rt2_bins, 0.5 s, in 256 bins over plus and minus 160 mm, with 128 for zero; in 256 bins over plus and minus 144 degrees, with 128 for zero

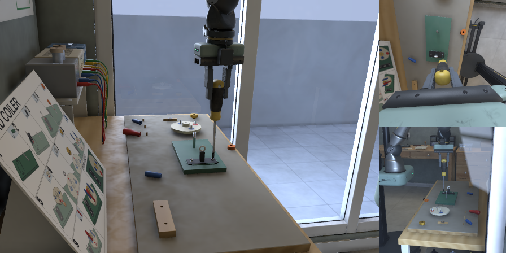R 451 -291 213, 0 0 -100, -99 -16 0, 31. Base. Camera 702 558 429, -20 -92 -32, -98 20 3

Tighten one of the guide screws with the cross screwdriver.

0 128 128 123 128 128 130 204 128 128 128
